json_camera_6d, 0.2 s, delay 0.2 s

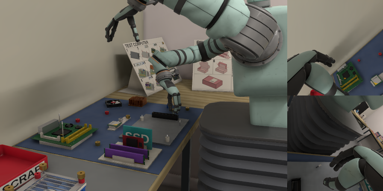R 112 54 1195, 0 97 24, 38 22 -90, 25, tips 12 21 105, 20 58 105, 5 58 105. L -69 -193 1066, 1 96 27, 96 7 -28, 81, tips 13 10 103, 18 -89 104, 3 -90 105. Base. Camera 449, 0 -96 -27
{"right": {"position": [0.112, 0.054, 1.195], "rotation": [0.926, -0.094, 0.367, 0.378, 0.219, -0.899], "gripper": 0.025, "thumb": [0.012, 0.021, 0.105], "index": [0.020, 0.058, 0.105], "middle": [0.005, 0.058, 0.105]}, "left": {"position": [-0.069, -0.193, 1.066], "rotation": [0.291, -0.263, 0.920, 0.957, 0.073, -0.281], "gripper": 0.081, "thumb": [0.013, 0.010, 0.103], "index": [0.018, -0.089, 0.104], "middle": [0.003, -0.090, 0.105]}, "base": [0.000, 0.000, 0.000]}

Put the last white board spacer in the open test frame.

{"right": {"position": [0.132, 0.026, 1.286], "rotation": [0.923, -0.106, 0.370, 0.385, 0.234, -0.893], "gripper": 0.025, "thumb": [0.013, 0.021, 0.104], "index": [0.020, 0.058, 0.105], "middle": [0.005, 0.058, 0.105]}, "left": {"position": [-0.068, -0.194, 1.067], "rotation": [0.290, -0.262, 0.920, 0.957, 0.074, -0.281], "gripper": 0.081, "thumb": [0.013, 0.010, 0.103], "index": [0.018, -0.089, 0.104], "middle": [0.003, -0.090, 0.105]}, "base": [0.000, 0.000, 0.000]}
